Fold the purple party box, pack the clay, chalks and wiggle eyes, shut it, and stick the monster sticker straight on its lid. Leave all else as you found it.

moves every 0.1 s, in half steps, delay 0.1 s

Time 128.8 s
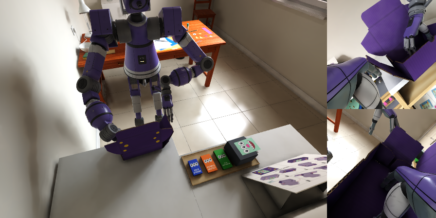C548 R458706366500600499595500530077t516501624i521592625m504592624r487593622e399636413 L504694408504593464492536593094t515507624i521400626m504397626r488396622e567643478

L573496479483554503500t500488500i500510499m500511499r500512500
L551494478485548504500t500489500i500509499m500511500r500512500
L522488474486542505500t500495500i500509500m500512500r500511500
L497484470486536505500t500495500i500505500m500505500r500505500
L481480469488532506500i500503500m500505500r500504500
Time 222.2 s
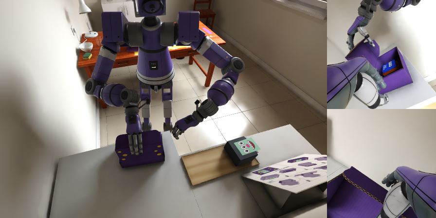C548 R471660341506592462515462409096t515488623i521605624m504606626r487607621e403645422 L519682369475596489588528539014t515468624i521439625m504439625r487438621e596625439

hold
hold
R500500503 L500500503
hold
hold
R500500500
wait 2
R497508510 L500502497
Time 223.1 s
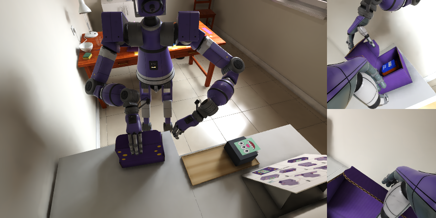C548 R471660341506592462515462409096t515488623i521605624m504606626r487607621e403645422 L519682369475596489588528539014t515468624i521439625m504439625r487438621e596625439

R496516519 L499504492498500499500
R497516525503500500500 L501510476495500496500
R495510526504500501500 L502518457489502495500
R495506526506500502500 L502524440486502492500
R497502528507500500500e489496505 L501526431484502491500
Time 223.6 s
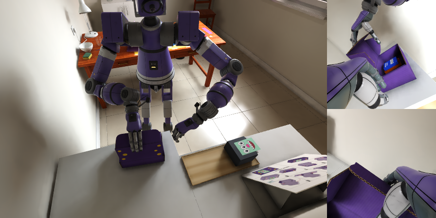C548 R470662347506593464515463408096t515488623i521606624m504606626r487607621e401646425 L519684363477596485589527537014t515468624i521439625m504439625r487438621e593627436

R499500529507500500500 L500526428484502491500
R500500530507500500500 L499526430484502491500
R500504537510500503500 L496524435488502493500
R502504544515500503500 L487520443492500494500
R505508551519500504500i501498501 L481516449495500496500e458506459
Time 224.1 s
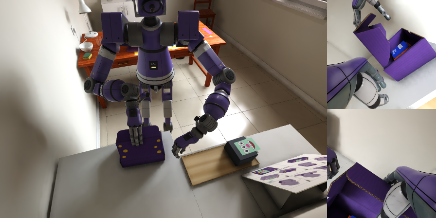C548 R470662354505595469515469406096t515488623i521607624m504606626r487607621e399646427 L519691345483595474592525532014t515468624i521439625m504439625r487438621e582634426

R507508552520498503500 L478514456
R504506532513498502500 L486506472
R502504511506500502500 L494502491
Ri500497501 L500500500500500500500
hold
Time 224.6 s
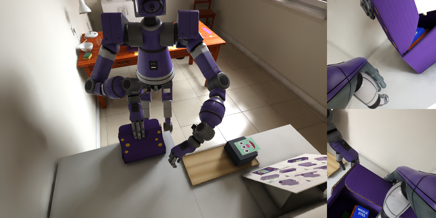C548 R471664365503598482517482403096t515488623i522607624m504606626r487607621e400647427 L515694334485595471592524531014t515468624i521439625m504439625r487438621e573635418

hold
L515496543497496500500
L528492587494490501500
Ri499499500 L527490605493490502500
L516492606494492505500
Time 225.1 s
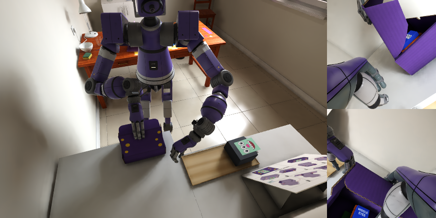C548 R471664365503598483516482403096t515488623i522605624m504606626r487607621e400647427 L518693344486594469591525533014t515468624i521439625m504439625r487438622e582634427

L500500604494496505500
L485506601495500504500
L477506605496502505500
Ri499500500 L475506601495502506500
L472510599495502504500
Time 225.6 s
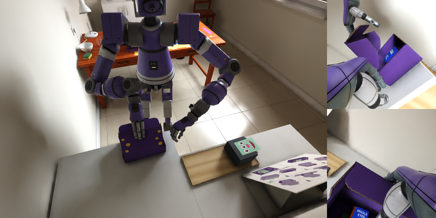C548 R471664365503598483517482403096t515488623i521605624m504606626r487607621e400647427 L517693372483591463589531535014t515468624i521439625m504439625r487438622e596630447

L464514593495502504500
Ri500499500 L452520579492502504500
Ri500498501 L441526566492502504500
Ri500497501 L435530554492500504500
Ri500495501 L427530548492500504500
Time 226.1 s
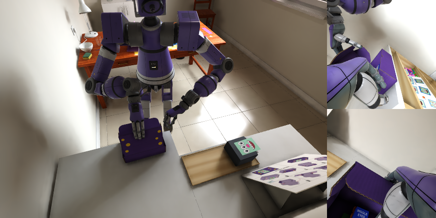C548 R471664365503598483517482403096t515488623i521606624m504606626r487607621e400647427 L506697396479588457588536531014t515468624i521439625m504439625r487438622e592640467

Ri500494501 L425526534493502502500
Ri500496501 L428520517496502502500
Ri500497501 L427512498498500503500
Ri500496501 L430504481
Ri500495501 L432500475
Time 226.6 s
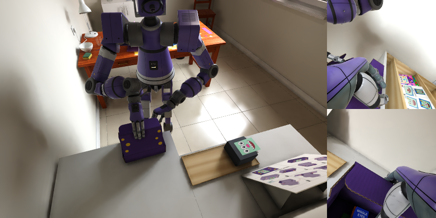C548 R471664365503598483517482403096t515488623i521601625m504606626r487607621e400647427 L486703402476585453587541529014t515468624i521439625m504439625r487438622e574655476

Ri499495501 L436500473
Ri499496501 L447498474
Ri499496501 L456498475
Ri500496501 L468500476
L477500478
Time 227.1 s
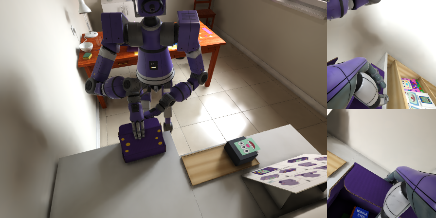C548 R471664365503598482517482403096t515488623i520597626m504606626r487607621e401647427 L469703395476585453587541529014t515468624i521439625m504439625r487438621e559663470

L486500485
hold
hold
hold
R500502507500492500500 L500500493498498499500r499498501
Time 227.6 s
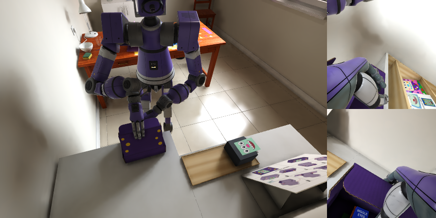C548 R471664365503598482516482403096t515488623i521595626m504606626r487607621e400647427 L466703392476585453587541529014t515468624i521439625m504439625r488440621e556664468

R499504512503486500500 L501500486r499497502
R499506512504488501500 L503500482500498500500
R503508510506492502500 L505500479
R505510506508496503500 L508500476r500497501
R506510502509500502500 L509500477500502500500
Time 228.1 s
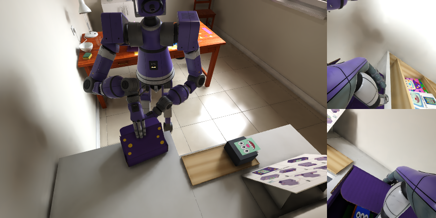C548 R471665368503599486525486404096t515488623i521597626m504606626r487607621e398646428 L466703388476585452586541530014t515468624i521439625m504439625r487438622e555665466

L509500484
hold
R499502502i499493502 Lr499499500
Ri499493502
hold
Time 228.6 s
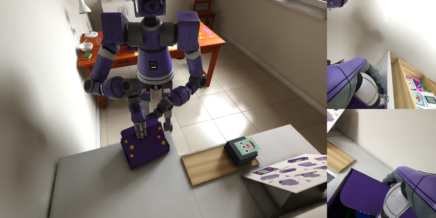C548 R472666368503599489525489404096t515488623i521598626m504607626r487607621e399647427 L468703386476585452587541529014t515468624i521439625m504439625r488437622e557664462

R496504505506498502500 L502500494r499500500
R492508511512494504500i500496500 L503500492
R488508513514492505500i500498500 L504500491r499500500
R488508513515490506500i500499500e486484492 L506500492r499500500
R488508509516490505500 L505500494
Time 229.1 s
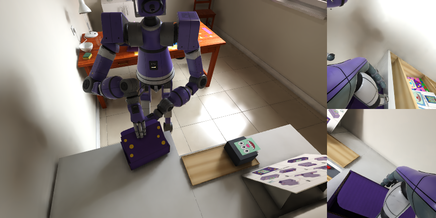C548 R470667371501600497530497405096t515488623i521598626m504607626r487607621e398645426 L468703385476585452587541529014t515468624i521439625m504439625r487438622e557664461

R492508504516490505500 L505500494r499500500
R494508501515490506500i500497501 L505500494
R494508501515490506500 L505500494
R496506502512492504500i500496501
R497502500 L504500495r500501500
